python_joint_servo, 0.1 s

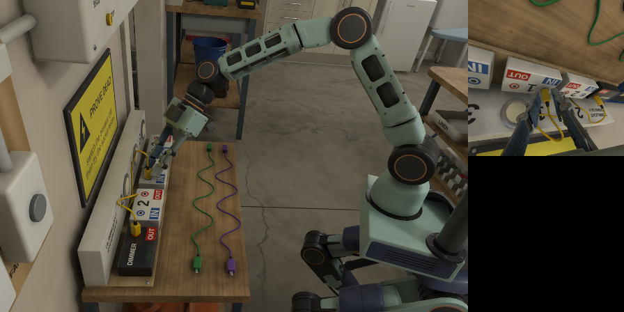R joints 15 37 24 89 32 38 -79, 665 173 73, 33 56 -76, -86 51 0, 27. Torso joints 148. Base. Camera 299 853 645, 18 -80 -57, -95 -29 10
arm.servo_j([0.264, 0.641, 0.423, 1.548, 0.553, 0.671, -1.387])
arm.gripper.move(0.027)
torso.move(0.148)
base.move(0.000, 0.000, 0.000)

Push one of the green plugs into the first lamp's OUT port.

arm.servo_j([0.284, 0.608, 0.410, 1.561, 0.531, 0.715, -1.388])
